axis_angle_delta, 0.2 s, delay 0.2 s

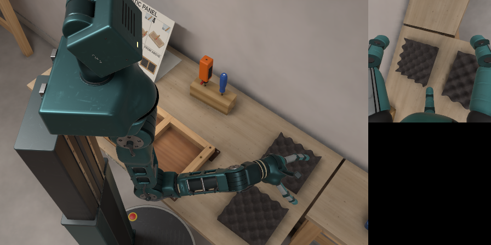R 538 78 190, 63 17 -76, -59 -53 -61, 148, tips 0 -84 152, 73 42 153, -73 42 153. Base. Camera 222 -482 1351, -3 55 -84, 100 5 0

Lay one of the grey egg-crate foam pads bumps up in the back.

position: -3.3 -1.5 -4.5; rotation: 0.35 0.45 0.82 14.7; thumb: 0.0 0.0 0.0; index: 0.0 0.0 0.0; middle: 0.0 0.0 0.0
base: 0.0 0.0 0.0
